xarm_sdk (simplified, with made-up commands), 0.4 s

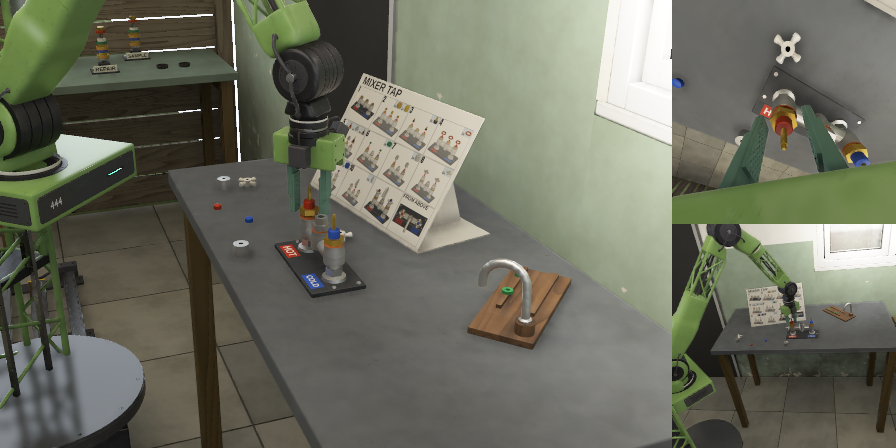R 762 -113 77, 0 -1 -100, 100 -7 0, 44. Base. Camera 1260 -1302 616, -32 86 -40, 93 35 0
arm.set_servo_cartesian([762.3, -113.1, 76.5, 179.9, 0.4, 85.8])
arm.set_gripper_position(363)
base.move(0.0, 0.0, 0.0)

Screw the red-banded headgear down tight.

arm.set_servo_cartesian([762.0, -113.6, 77.0, 180.1, 0.0, 85.8])
arm.set_gripper_position(175)
base.move(0.1, 0.0, 0.0)
